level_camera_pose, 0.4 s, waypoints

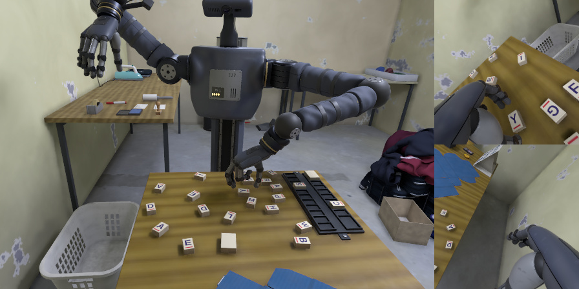R -284 98 749, 0 100 0, -14 0 -99, 96, tips 15 -12 123, 21 106 124, 4 106 125, -13 107 122, -28 104 102. L 98 423 734, 0 100 0, 100 0 -4, 54, tips 15 -12 125, 23 -81 125, 6 -81 126, -10 -40 66, -21 -39 60. Base. Camera 465, 1 38 93, 100 -3 0
R429525437500600500486500401096t500500500i500500500m500500500r500500500l500500500 L525606433500600500600500496054t500500500i500500500m500500500r500500500l500500500 B500500500

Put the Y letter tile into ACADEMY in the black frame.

L524606433500600500600500496054t500501500
